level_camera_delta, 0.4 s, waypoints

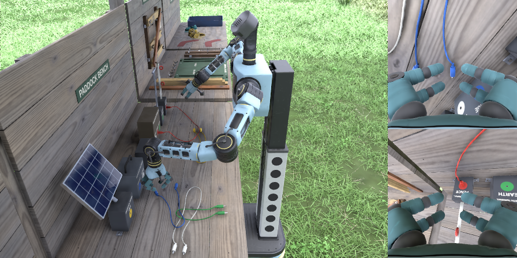R -97 831 1949, -59 71 38, -37 18 -91, 25, tips 19 -20 109, 19 21 109, -19 21 109, -19 -21 110. L -197 923 1102, -1 100 0, -90 0 -44, 25, tips 19 21 109, 19 -21 109, -19 -21 109, -19 21 109. Base. Camera 977, -2 49 87, 100 4 0

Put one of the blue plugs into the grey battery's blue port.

R500500500t500500500i500500500m500500500r500499500 L499512501500497500503t500502501i500498500m500498500r500502500
